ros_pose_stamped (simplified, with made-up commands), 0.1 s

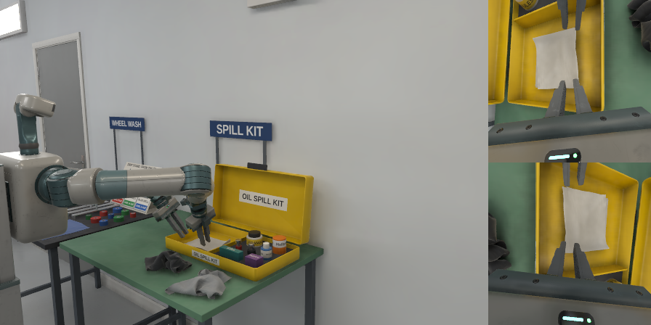R 656 -269 65, 37 24 -90, 93 -10 36, 18. L 657 -119 66, 37 -39 -84, -93 -16 -34, 18. Base. Camera -503 -1559 697, 73 66 -16, 67 -74 -1
right_pose: {position: {x: 0.6565, y: -0.2687, z: 0.0649}, orientation: {x: 0.706, y: 0.671, z: 0.224, w: 0.042}}
right_gripper: {position: 0.0184}
left_pose: {position: {x: 0.6574, y: -0.1186, z: 0.0661}, orientation: {x: 0.707, y: -0.649, z: 0.280, w: 0.018}}
left_gripper: {position: 0.0178}
base: {forward: 0.0000, left: 0.0000, turn_left: 0.000}

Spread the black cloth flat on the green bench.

right_pose: {position: {x: 0.6438, y: -0.2693, z: 0.1070}, orientation: {x: 0.706, y: 0.679, z: 0.199, w: 0.031}}
left_pose: {position: {x: 0.6440, y: -0.1166, z: 0.1082}, orientation: {x: 0.707, y: -0.657, z: 0.258, w: 0.028}}
base: {forward: -0.0001, left: 0.0000, turn_left: 0.000}
